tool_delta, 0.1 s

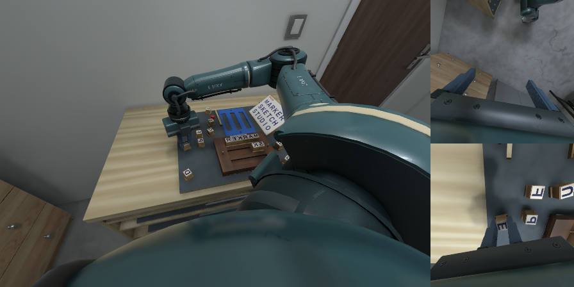R -112 391 382, -1 100 1, 89 0 45, 21. L -528 288 -170, -1 100 1, 48 1 -88, 110. Base. Head -46 46. Camera 435, 0 72 70, 100 0 0

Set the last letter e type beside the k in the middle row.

R487521467498500522479 L500500500 B500500500 E501500
